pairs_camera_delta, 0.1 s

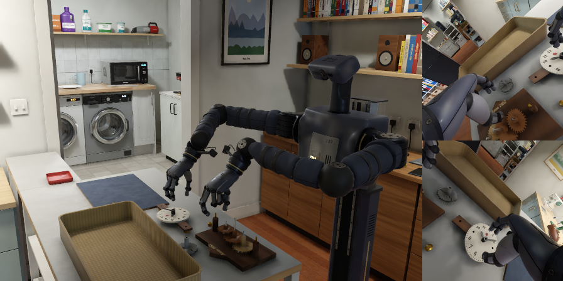R -118 203 1456, -3 97 24, -76 13 -63, 52, tips 15 13 125, 24 80 126, 6 80 125, -10 40 66, -21 40 59. L 15 223 1262, -2 97 24, 87 -10 48, 52, tips 15 -13 124, 24 -80 126, 6 -81 125, -10 -40 66, -21 -39 60. Base. Camera 666, 1 -97 -25

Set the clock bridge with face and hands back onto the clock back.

R: position x=-35 y=-1 z=+36 rotation rx=-0.1 ry=+3.9 rz=+1.0 grip=-1 thumb thumb_x=+0 thumb_y=+0 thumb_z=+0 index index_x=+0 index_y=+0 index_z=+0 middle middle_x=+0 middle_y=+1 middle_z=+0 little little_x=+0 little_y=+0 little_z=+0 | L: position x=-39 y=+6 z=+37 rotation rx=+0.1 ry=-1.1 rz=+0.2 thumb thumb_x=+0 thumb_y=+0 thumb_z=+0 index index_x=+0 index_y=+0 index_z=+0 middle middle_x=+0 middle_y=+0 middle_z=+0 little little_x=+0 little_y=+0 little_z=+0
